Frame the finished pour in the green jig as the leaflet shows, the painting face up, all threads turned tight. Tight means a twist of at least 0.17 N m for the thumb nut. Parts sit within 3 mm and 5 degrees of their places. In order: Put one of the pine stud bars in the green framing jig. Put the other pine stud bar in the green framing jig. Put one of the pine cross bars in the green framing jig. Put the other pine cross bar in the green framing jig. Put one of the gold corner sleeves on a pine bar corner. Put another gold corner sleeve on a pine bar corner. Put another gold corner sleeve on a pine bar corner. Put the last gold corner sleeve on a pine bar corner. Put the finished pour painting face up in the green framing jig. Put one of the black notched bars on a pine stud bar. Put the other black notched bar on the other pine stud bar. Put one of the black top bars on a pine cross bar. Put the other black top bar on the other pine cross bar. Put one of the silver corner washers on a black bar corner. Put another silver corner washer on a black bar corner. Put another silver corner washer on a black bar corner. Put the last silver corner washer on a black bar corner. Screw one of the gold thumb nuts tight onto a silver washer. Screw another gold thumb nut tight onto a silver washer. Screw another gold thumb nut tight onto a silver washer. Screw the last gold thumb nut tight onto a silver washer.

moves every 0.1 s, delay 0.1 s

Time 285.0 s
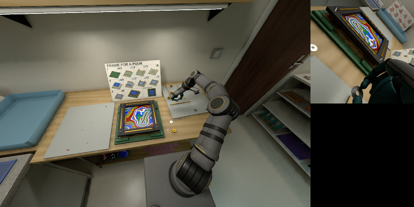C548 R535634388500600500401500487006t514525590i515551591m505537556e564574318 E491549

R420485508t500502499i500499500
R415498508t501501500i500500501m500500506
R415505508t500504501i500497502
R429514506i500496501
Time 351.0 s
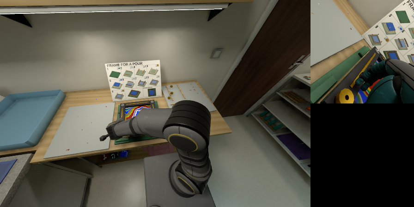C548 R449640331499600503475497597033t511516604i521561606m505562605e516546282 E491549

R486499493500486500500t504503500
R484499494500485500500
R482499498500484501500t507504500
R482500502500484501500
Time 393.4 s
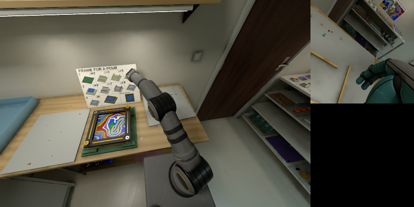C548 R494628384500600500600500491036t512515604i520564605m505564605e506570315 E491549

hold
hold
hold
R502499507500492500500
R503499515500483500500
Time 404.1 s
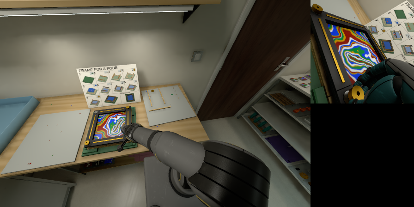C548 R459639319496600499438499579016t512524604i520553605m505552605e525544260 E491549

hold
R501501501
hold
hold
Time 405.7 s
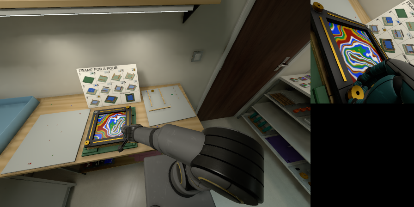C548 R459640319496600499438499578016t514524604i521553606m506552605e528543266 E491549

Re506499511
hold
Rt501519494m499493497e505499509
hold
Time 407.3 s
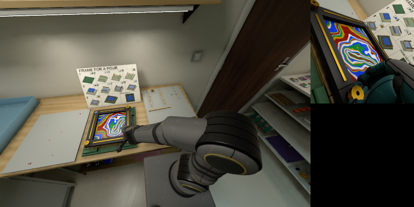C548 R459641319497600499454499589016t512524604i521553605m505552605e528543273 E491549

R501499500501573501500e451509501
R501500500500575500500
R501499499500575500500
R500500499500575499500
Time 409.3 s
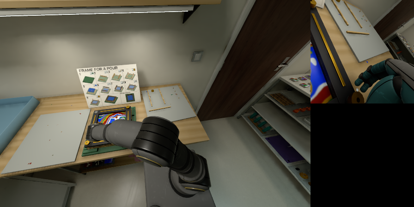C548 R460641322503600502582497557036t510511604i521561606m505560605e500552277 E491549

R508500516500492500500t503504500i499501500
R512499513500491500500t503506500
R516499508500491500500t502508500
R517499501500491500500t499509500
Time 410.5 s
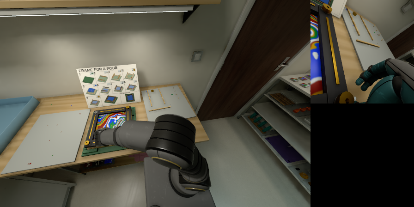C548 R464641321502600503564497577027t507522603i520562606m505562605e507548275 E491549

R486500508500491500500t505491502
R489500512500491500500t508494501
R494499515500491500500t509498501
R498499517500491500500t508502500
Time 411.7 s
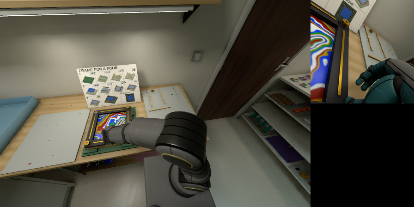C548 R465640325501600503539497592025t516524603i520562606m505562605e513546275 E491549

R491501485500491500500t492492501
R487501489500491500500t495489501
R485500494500491500500t499488501
R484500499500491500500t502489501
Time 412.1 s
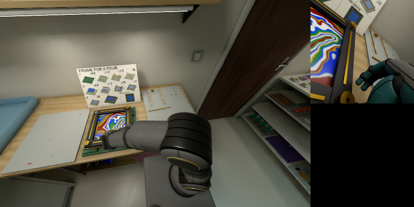C548 R462641322501600503531497595029t506520603i520562606m505562605e514545274 E491549

R485500504500491500500t506492501
R487500509500492500500t508496501
R490500513500492501500t509500501
R495499516500492501500t509504501
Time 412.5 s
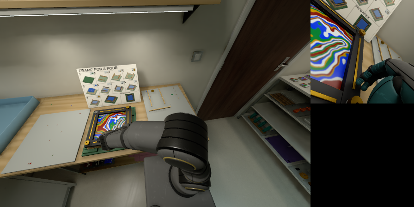C548 R458641323501600503522496598042t508507604i520562606m505562605e513546275 E491549

R501499517500491501500t507508501
R507499516500491500500t504510500
R513500511500492500500t501511500
R517500505500492500500t498511499
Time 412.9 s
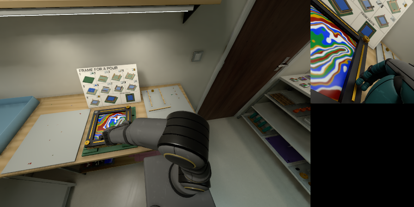C548 R458641327500600503512497599038t519510605i520562606m505562605e514546276 E491549

R518500497500492500500t495508499
R517501492500491500500t493504500
R512501491t491499500
Rt492496501
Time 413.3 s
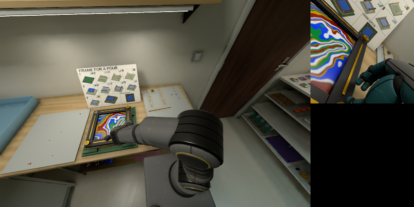C548 R462641327500600503504497600025t517524604i520562606m505562605e519544275 E491549

Rt494494500
Rt499496500
Rt501497500
hold
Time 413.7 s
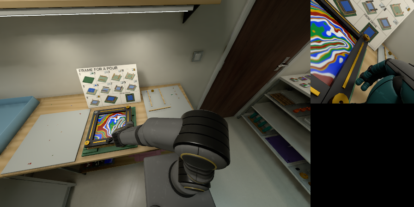C548 R463641326500600503502497600031t512517604i520562606m505562605e521544275 E491549

hold
R500499501
R498499498500499500500
R496499493500496500500
R493500489500494500500t501499500
R490500488500493500500t502498501
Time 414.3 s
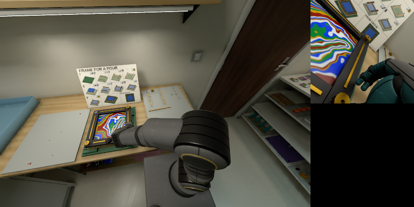C548 R462641324500600504498496600030t510519604i520562606m505562605e521544274 E491549

R487500491500493500500t504498501
R485499495500492500500t505498501
R484499499500492501500t507500500
R484499504500492501500t509502500
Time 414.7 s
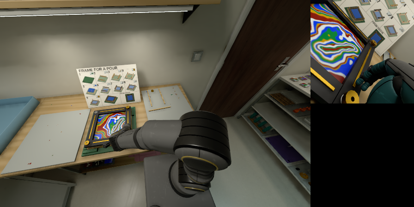C548 R458641322500600504490496599037t508512605i520562606m505562605e520544274 E491549

R487500509500493501500t509505500
R490500514500493500500t507508500
R496500517500493500500t503509499
R501500517500492500500t500507499
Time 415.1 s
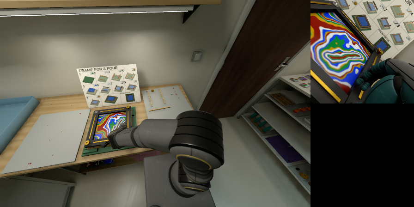C548 R455641324499600504483496598034t518515605i520562606m505562605e519544275 E491549

R508499514500492500500t498505499
R513499510500492500500t496501500
R515499503500492500500t495499500
R515500497500492500500t495498500
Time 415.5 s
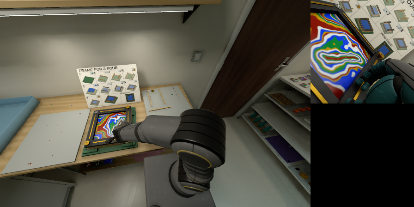C548 R457641328499600504474496597027t517521604i520562606m505562605e520544275 E491549

R512500491500493500500t495496500
R508500486500493500500t495494501
R502500484500492500500t497492501
R497500484500492500500t499490502
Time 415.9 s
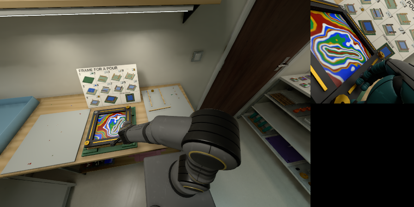C548 R460641325499600504467496594026t511523603i520562606m505562605e525543274 E491549

R493500487499492500500t501491501
R488500490499492501500t503492501
R485500495500492501500t505495501
R484499499500492501500t507498501
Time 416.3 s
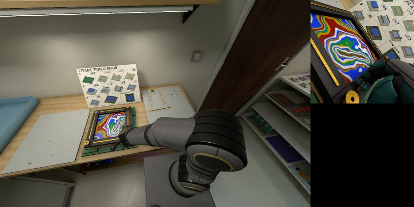C548 R457641321499600503457497590038t507511605i520562606m505562605e525543274 E491549

R485499504500493500500t508502500
R487499509500493500500t507506500
R491499514500493500500t505509499
R496499517500492501500t502511499
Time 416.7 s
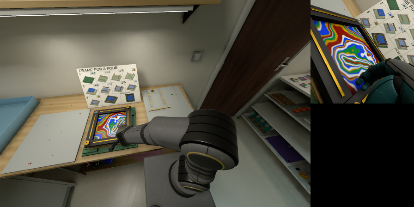C548 R453641322498600503451497587041t515508605i520562606m505562605e524543275 E491549

R503500517500492500500t499512499
R510500514500492500500t496511499
R515500509500493500500
R519500504500493500500t492503500
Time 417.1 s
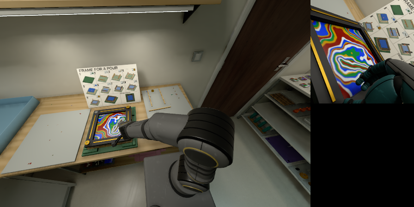C548 R455641327498600503443496582026t518523603i520562606m505562605e524543275 E491549

R519500499500492500500t493499500
R517500498499492499500t493496501
R514500494499492499500t497494501
R509500488498493499500t500495501
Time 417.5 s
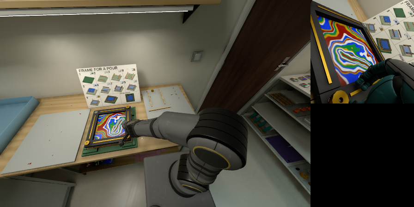C548 R460641326499600502436497577028t511521604i520562606m505562605e528543275 E491549

R503500482498492499500
R497499479498492499500t502498500
R494499483499494499500
R495499489499496499500t501499500
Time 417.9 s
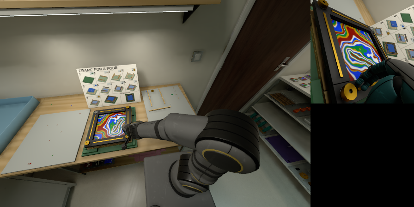C548 R460641320499600501430499571031t512518604i520562606m505562605e531542273 E491549

hold
hold
hold
hold
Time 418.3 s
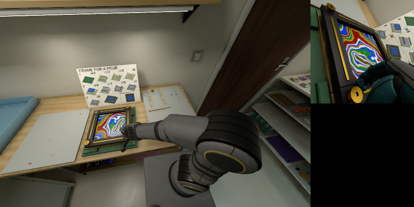C548 R459641319500600500428500570031t513517604i520562606m505562605e531542273 E491549

R498500504502500502500
R495500505503500503500
R491501504
R488500501
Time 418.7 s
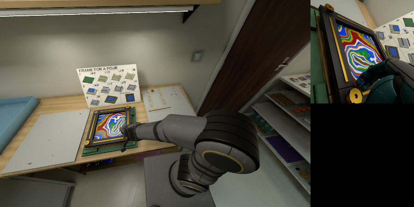C548 R458641320498600502429497570032t513516605i520562606m505562605e531542273 E491549

R486500501
R485500503
R486499507t501506499
R488499512t501508499
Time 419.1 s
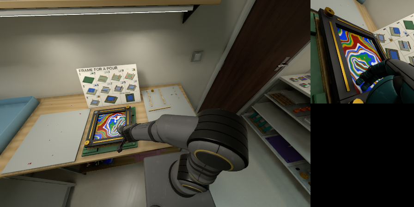C548 R453641320498600503428497570038t514511605i520562606m505562605e526543275 E491549

R492499517t499509499
R495500520t498509499
R494499514t496507499
R492500504499500500500
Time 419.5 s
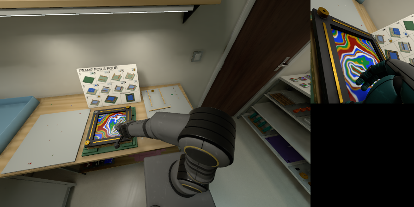C548 R451641324498600503429497570029t515519604i520562606m505562605e524543276 E491549

R495499489499500499500t498499500
R502500479t500496501
R513500477499500499500
R522500482499500499500
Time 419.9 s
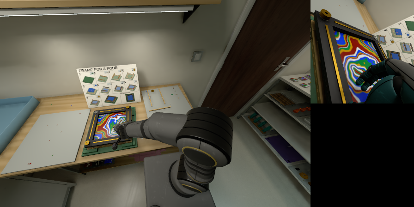C548 R450641320499600502429498570030t512518604i520562606m505562605e524543275 E491549

R527499493498500499500
R527499502
R520499506
hold
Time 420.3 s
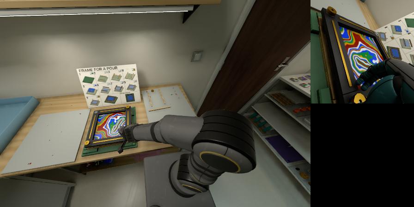C548 R458641318499600500429499570031t512517605i520562606m505562605e530542273 E491549

hold
hold
hold
R501500501t500503500i500496500m500498500
R501501500t500509500i500491500m500492500
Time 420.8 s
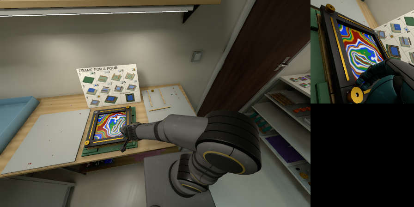C548 R459641319500600500429500570031t513518605i520561606m505561605e531542273 E491549

Rt500505500i500495500m500495500
Rt501508498i500496499m500497499
R501500501t501514496i499495498m500496498
Rt502522492i499491496m500492496
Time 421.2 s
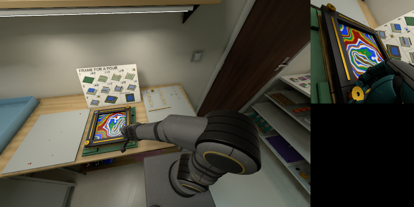C548 R459641319500600500429500570018t512524604i520555605m505555604e531542273 E491549

Ri499491497
R500500502500503500500t502521492i499490497m499492497
R500500501500515500500
R500499502500530500500t504520493
R500499502500543500500
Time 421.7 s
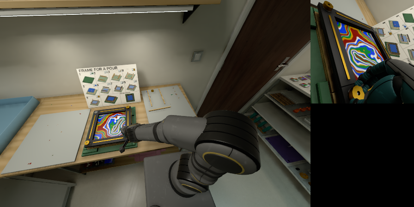C548 R459641319500600500438500579016t511526604i520555605m505555604e530542273 E491549

R500499502500551500500
R500499502500554500500
R500499502500555500500
R500499502501555500500
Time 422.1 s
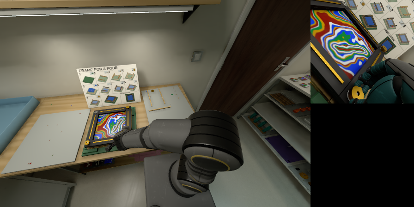C548 R459641319500600499483501599016t512525604i520554605m505554604e524543274 E491549

R501500501500556500500
R501500501500556500500
R501500501500556500500
R502500501500555499500
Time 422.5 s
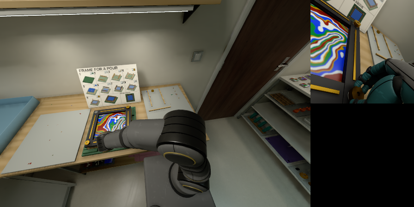C548 R459641319499600500543500590016t511525604i520554605m505554604e513546277 E491549

R502499501500555499500
R502499501499555499500
R502499501499556500500
R502500500499556500500t505521492m500492497
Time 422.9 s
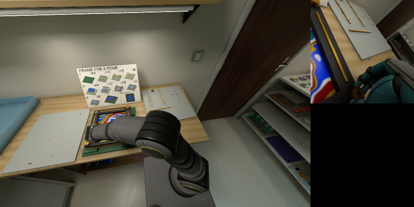C548 R459641319500600500587500550016t511525604i520553604m505555604e502552280 E491549

R502500500500555500500
R502499499500542500500
hold
R502499499499511500500t508521493m500490497
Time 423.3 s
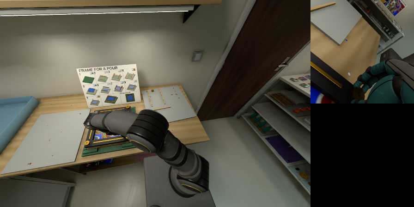C548 R459641319500600501600500495015t508526603i521552604m505555604e495558286 E491549

hold
Rt510520492m500490496
hold
Rt507513497i498496499m500494498
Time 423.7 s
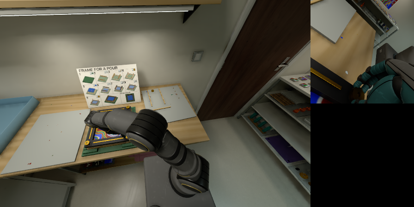C548 R459641319500600500600500492015t509526604i521552604m505555604e495558286 E491549

R502499500500502500500t501502500i500499500m500499500
R502499500500503500500t499499500i500501500m500501500
Rt499499500i500501500m500502500
R501500500t500499500i500502500m500503500
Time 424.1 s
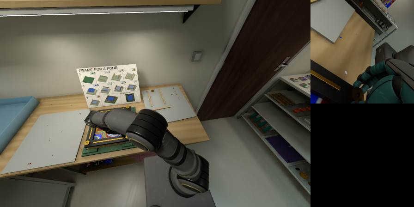C548 R459641319500600500599500490019t508523604i521553605m505556605e494558286 E491549

Rt501499500i500503500m500503500
R501495500t502492500i500508500m500507500
R501484501500498500500t504490500i499509500
R501472501500497500500t504493500
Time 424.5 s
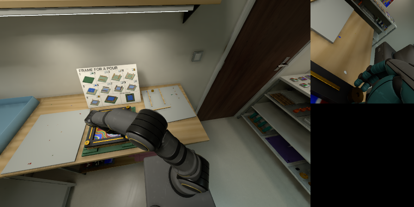C548 R459640319500600500599500489031t510517604i521560605m505562605e495558286 E491549

R501464501
R501466500
R501476500
hold
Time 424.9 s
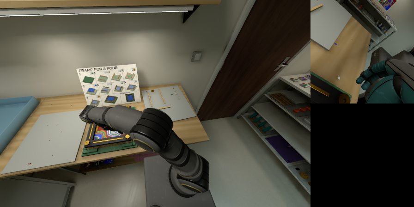C548 R459630319500600500600500491037t512514604i520564605m505564605e497555285 E491549

hold
R501499501
hold
hold
B500505500
